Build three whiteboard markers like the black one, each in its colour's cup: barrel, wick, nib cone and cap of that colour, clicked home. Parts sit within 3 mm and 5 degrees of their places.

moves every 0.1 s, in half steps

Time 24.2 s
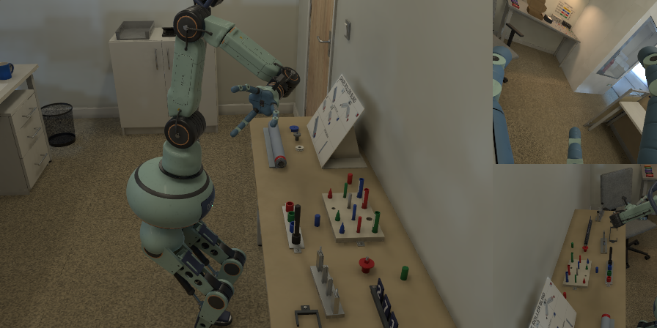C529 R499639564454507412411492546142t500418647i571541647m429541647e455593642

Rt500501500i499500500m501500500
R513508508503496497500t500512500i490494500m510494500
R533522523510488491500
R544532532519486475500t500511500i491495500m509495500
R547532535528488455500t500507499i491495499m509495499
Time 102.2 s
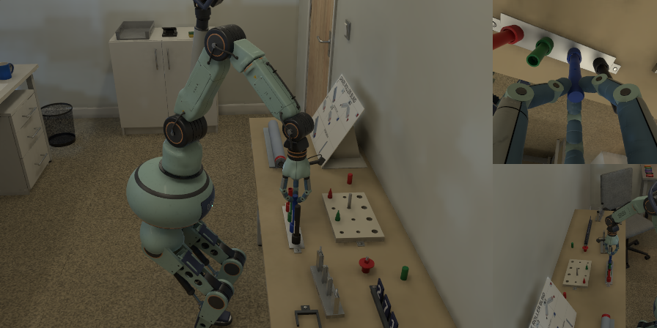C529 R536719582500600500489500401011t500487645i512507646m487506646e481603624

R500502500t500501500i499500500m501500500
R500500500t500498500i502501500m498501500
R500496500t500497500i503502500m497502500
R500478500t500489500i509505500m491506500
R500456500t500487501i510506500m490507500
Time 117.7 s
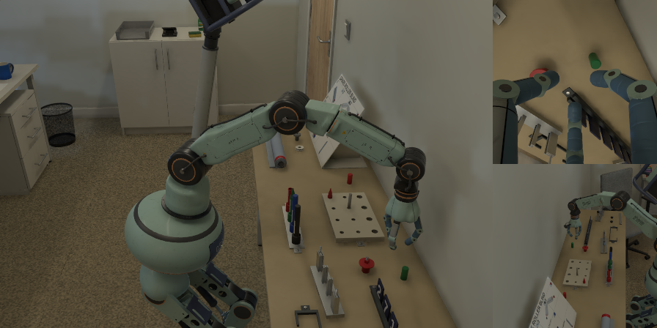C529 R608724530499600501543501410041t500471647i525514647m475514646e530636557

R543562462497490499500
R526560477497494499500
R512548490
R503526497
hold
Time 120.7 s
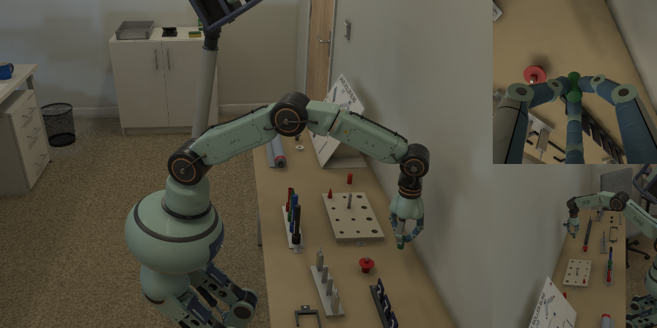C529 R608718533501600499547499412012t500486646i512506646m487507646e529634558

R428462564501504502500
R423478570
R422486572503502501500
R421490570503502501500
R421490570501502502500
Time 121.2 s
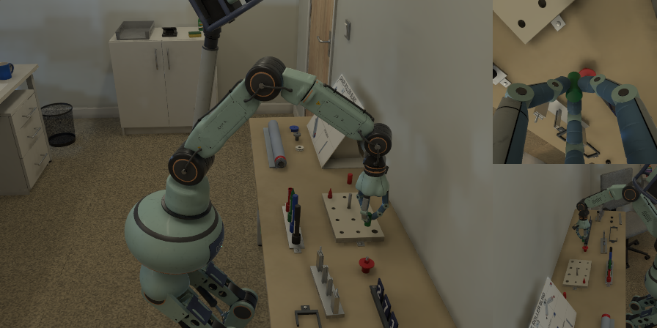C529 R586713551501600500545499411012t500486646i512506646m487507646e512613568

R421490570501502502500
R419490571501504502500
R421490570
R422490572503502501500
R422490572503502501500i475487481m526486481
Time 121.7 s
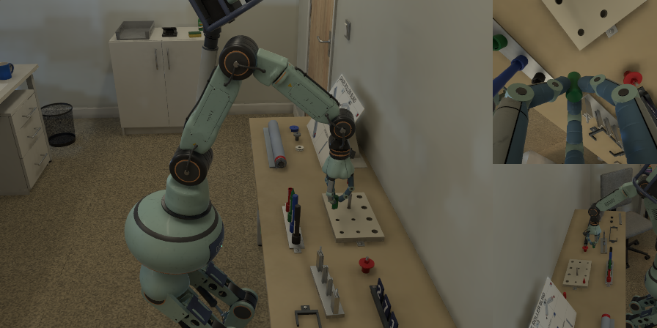C529 R564710571501600500542500409012t500486646i512506646m487507646e493600576

R421490570
R423490570501502502500
R423490570501504502500
R425490569i475488482
R432492563
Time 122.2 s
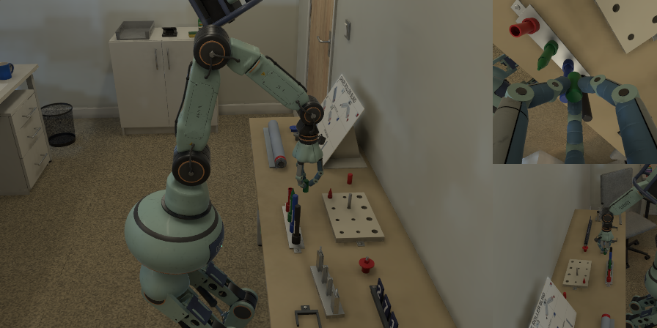C529 R543707590500600499541499409012t500486646i511506646m487508646e475594579

R443496553
R457500538
R479502521
R494500508
hold
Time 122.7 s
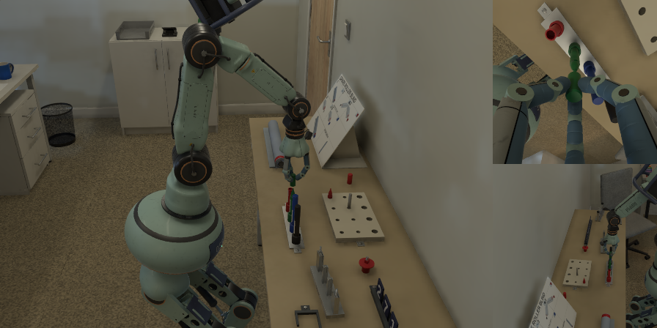C529 R535707597500600500541500409012t500486646i511506646m487508646e468593578

hold
hold
R502512499t500527482i468483473m533480471
R503526501t500528481i466482471m535479469
R503532501i466482470m535479468
R502532499t500528481
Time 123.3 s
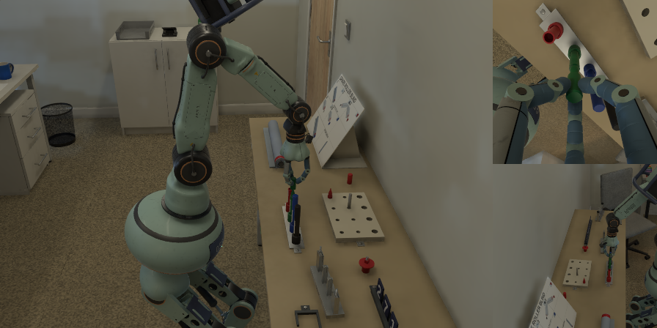C529 R535712597500600500541500409011t500486645i510507646m487508646e471593579

R499532498
R500528500
R500524500
R500520500
R500520500
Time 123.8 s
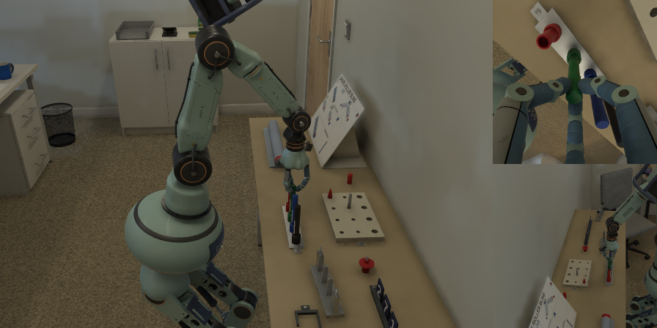C529 R536718597500600500541500409011t500487645i510507645m487508646e476594580

R498526501
R498524501i467479470
R498520501
R498510501
R498500501
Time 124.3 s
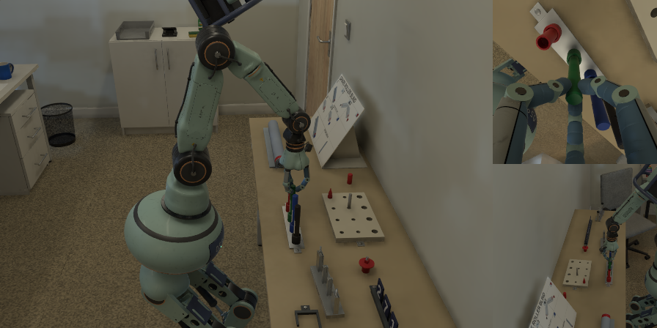C529 R535719597500600500541500409011t500487645i510507645m487508645e477594580

R500500500
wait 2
R500500500t500521487i474484479m529483479
R500498500t500508497i490494495m511494495
Rt500499500i501500500m499500500
R500494500t500497500i502501500m498502500
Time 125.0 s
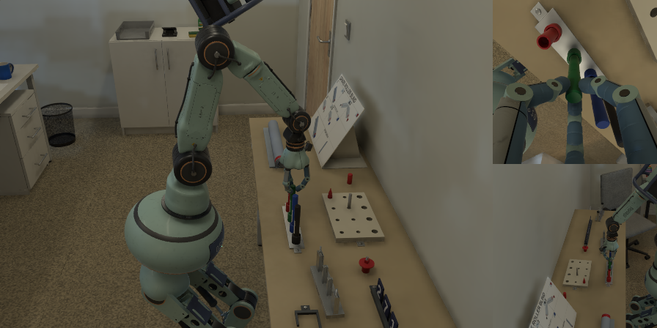C529 R535718597500600500541500409015t500485646i511508646m485509647e476594580

R500474500t500496499i504502499m496502499
R503456503t500489500i512506500m491505500
R517456516t500489501i513506500m491505500
R537470532t500492501i509504501m495503501
R557502547500500500500
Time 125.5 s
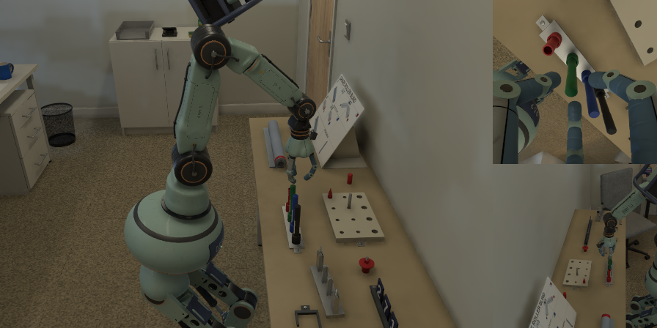C529 R541709602500600500540500409038t500473646i523513646m476514646e474594580

R568528557
R571540560
R571544562
R571546560
R568546558
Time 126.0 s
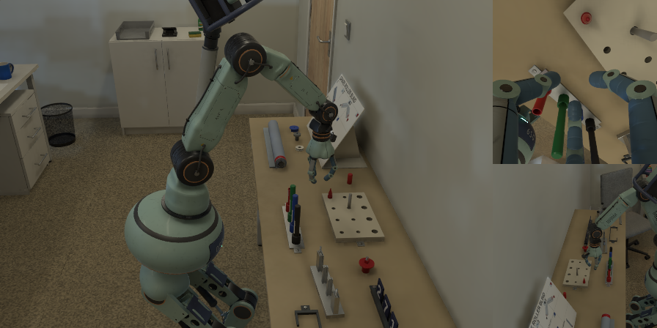C529 R560721618499600499540500409038t500473646i523514646m477513647e497602589

R562546552
R557546547
R542544535
R525538521
R511522509
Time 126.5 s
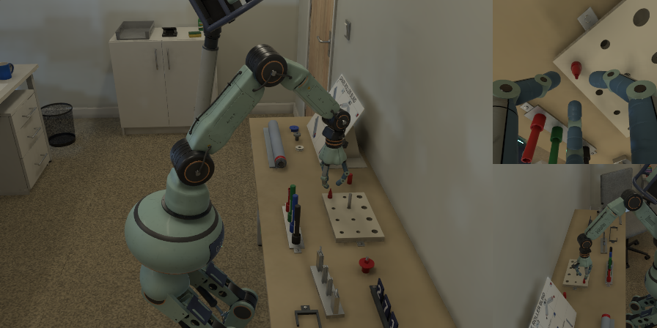C529 R572732628499600499540500409038t500473646i523514646m477513647e512613598

hold
hold
hold
hold
R502516499t500504501i496498501m505497500
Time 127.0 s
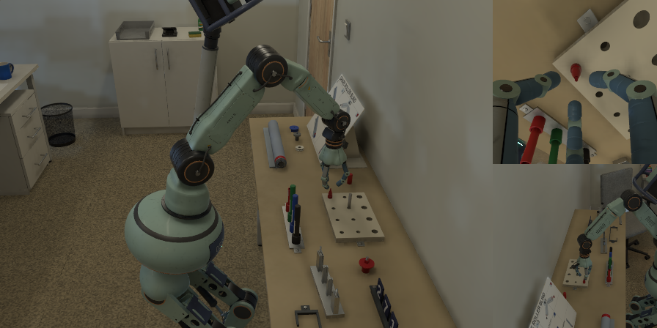C529 R572733628500600500540500409038t500473646i523514646m477513647e513613598

R504532499
R502538499t500504500i496498500m505497500
R501536502t500506500i495497500m505497500
R500532500t500506500i495497500m505497500
R500528500i495497500m505497500
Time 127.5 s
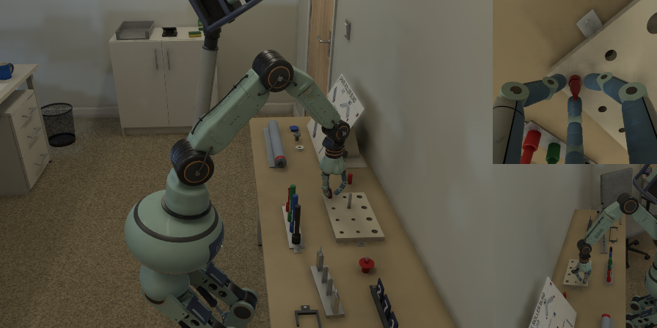C529 R572742628500600500540500409023t500480647i518510647m483509647e517618599

R500516500t500506500i495497500m505497500
Rt500506500i494497500m505497500
Rt500506500i495497500m505497500
Rt500506499i494497499m505497499
Rt500502499i497498498m503498498
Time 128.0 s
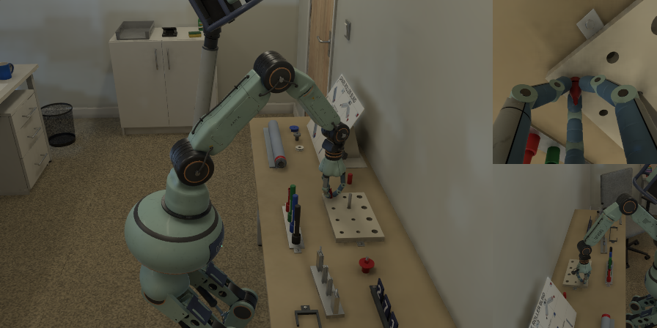C529 R572744628500600500540500409010t500487647i512507648m489506648e518618600

Rt500509495i488493492m512493492
Rt500516490i478487485m522488485
Rt500521487i473484480m527485480
hold
hold
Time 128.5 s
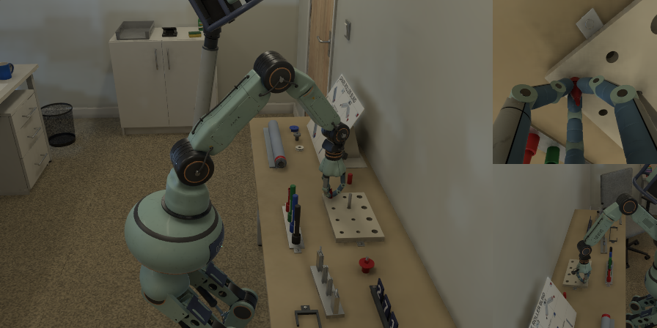C529 R572744628500600500540500409005t500490646i510506646m491505646e518618600

R501480502i475486481
R496458499
R477442493
R455436483
R435442472
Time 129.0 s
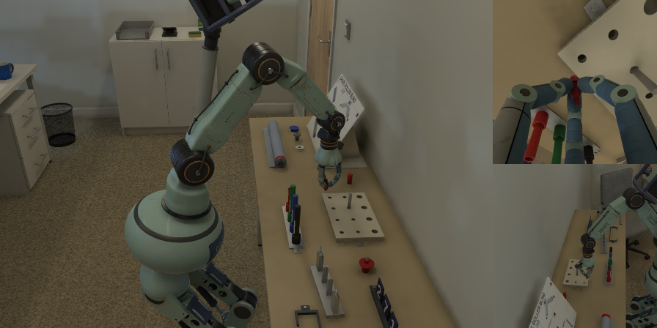C529 R566731625501600500541500409006t500489646i511506646m490505646e510611596

R420448466
R413452464
R411456463
R415462463
R418468465
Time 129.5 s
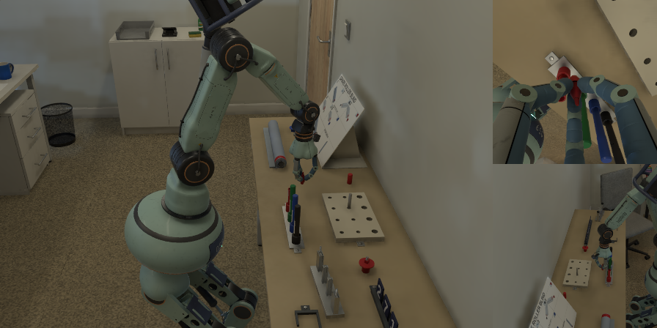C529 R542719615501600500541500409006t500489646i511506646m490505646e487598586

R435486472
R454502481
R479506492
R493502498
hold
hold
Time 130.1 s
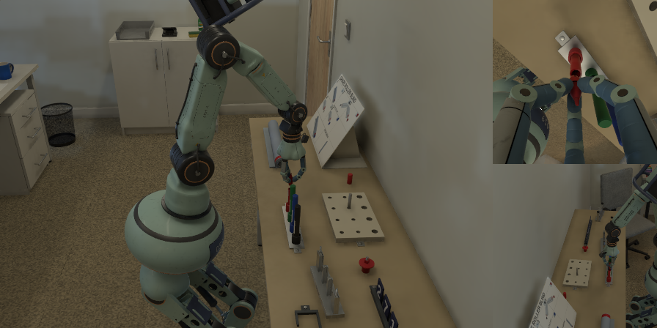C529 R534718612500600500540500409006t500489646i511506646m490505646e479595582

Rm526487481
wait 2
R503508497
R503516495
R501520497
R500518500
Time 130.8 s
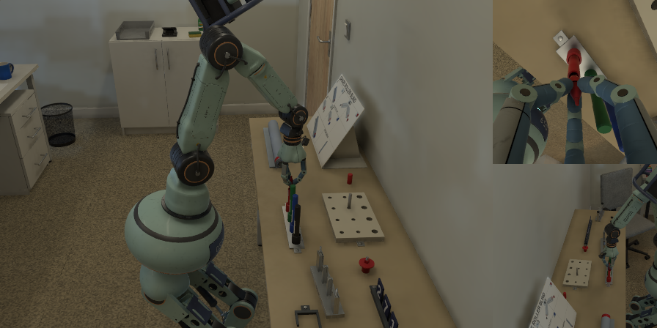C529 R534721611500600500540500409006t500489646i511506646m490505646e481595583

R500518500
R500516500
R500516500i473487481m526488481
R500518500
R500524500
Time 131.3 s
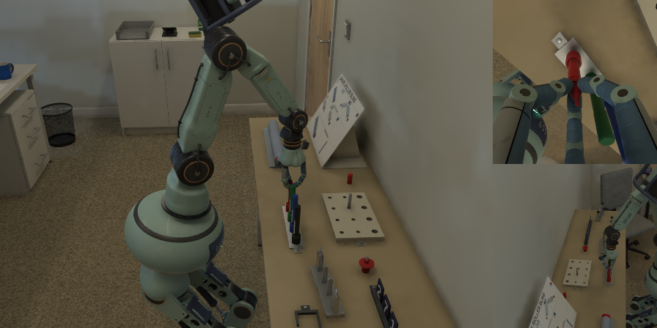C529 R534724611500600500540500409005t500489646i510506646m491505645e484596584

R500528500i475486481m525486481
R498528501
R498526501
R498514501
R498504501
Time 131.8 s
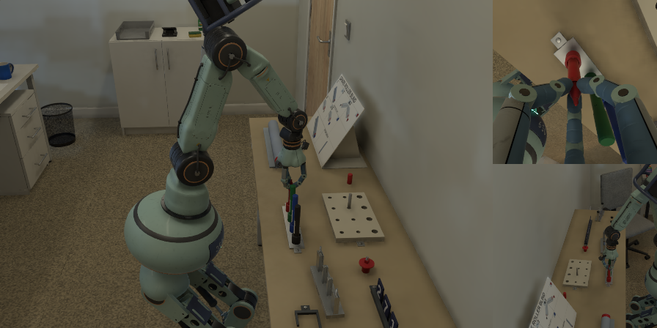C529 R534724611501600499540499409006t500489646i510505645m491505645e484596584

R500502500
R500502500
hold
hold
hold
R500500500t500511494i485492491m515492491
